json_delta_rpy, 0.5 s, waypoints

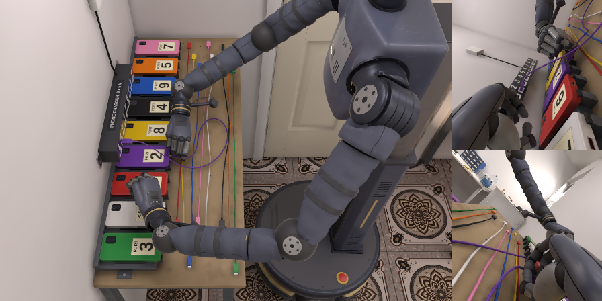R 523 54 23, 10 60 -79, -14 80 58, 0, tips 17 41 107, 19 51 108, 7 45 63, -10 43 56, -22 41 51. L 632 196 80, 64 -42 -64, 2 85 -53, 1, tips 17 -35 106, 18 -58 108, 6 -43 74, -10 -40 66, -21 -39 59. Base. Camera 367 805 1144, 2 -58 -82, -100 -3 0

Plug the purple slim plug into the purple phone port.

{"right": {"position": {"x": -5.3, "y": 8.9, "z": 0.4}, "rotation": {"roll": 0.0, "pitch": 0.0, "yaw": 0.1}, "thumb": {"thumb_x": 1.1, "thumb_y": 2.9, "thumb_z": -1.7}, "index": {"index_x": 1.0, "index_y": -3.0, "index_z": -1.8}, "middle": {"middle_x": 0.0, "middle_y": -1.0, "middle_z": 4.2}, "ring": {"ring_x": 0.0, "ring_y": -1.0, "ring_z": 3.0}, "little": {"little_x": 0.9, "little_y": -1.0, "little_z": 3.2}}, "left": {"position": {"x": -0.3, "y": 0.1, "z": 0.2}, "grip": 0.00, "thumb": {"thumb_x": 0.0, "thumb_y": -0.1, "thumb_z": 0.0}, "index": {"index_x": -0.1, "index_y": 0.4, "index_z": -0.2}, "middle": {"middle_x": -0.2, "middle_y": -0.2, "middle_z": 0.1}, "ring": {"ring_x": -0.1, "ring_y": -0.1, "ring_z": 0.0}, "little": {"little_x": 0.2, "little_y": 0.0, "little_z": 0.1}}}
